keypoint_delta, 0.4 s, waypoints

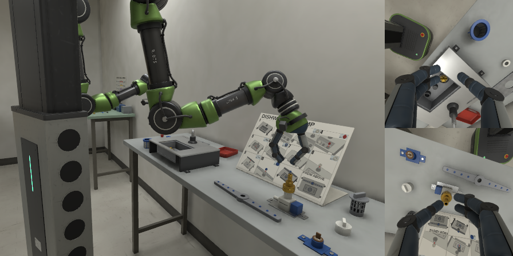R 304 232 727, -2 100 0, -82 -2 57, 19, tips 0 -19 144, 12 18 146, -12 18 146. L -190 244 1309, 1 100 1, 31 -1 95, 31, tips 0 25 145, 12 -24 147, -12 -24 146. Base. Camera 413, 1 19 98, 100 -4 0

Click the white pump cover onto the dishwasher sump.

R602546427508499499496500498t500497501i500503501m500503501 L392484555468501496526500503t500500501i500500500m500500500 B500500500
